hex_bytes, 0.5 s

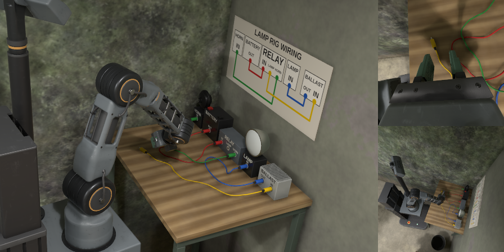R -19 865 1488, -36 64 68, 87 -5 50, 36. Base. Camera 951, 5 47 88, 100 -10 0

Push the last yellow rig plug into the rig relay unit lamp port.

848712B30A549B270B9DC800800800
